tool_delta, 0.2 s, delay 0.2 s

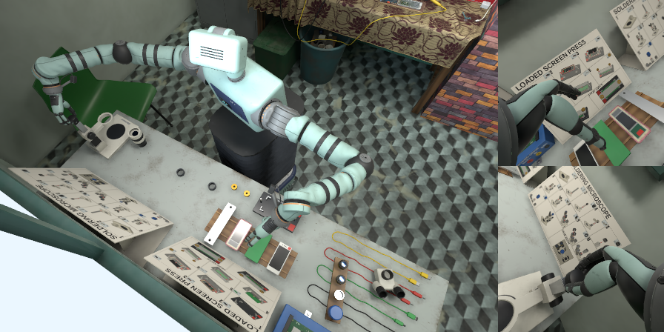R -790 908 719, 4 100 4, -6 4 -100, 26, tips 15 19 106, 18 58 106, 4 58 105. L -21 930 244, -25 95 19, 65 2 76, 81, tips 13 10 103, 18 -89 104, 3 -90 105. Base. Camera 1159, -5 89 46, 100 5 0

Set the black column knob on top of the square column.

R502500501500500500485t500524493i499488497m500489496 L500500500 B500500500
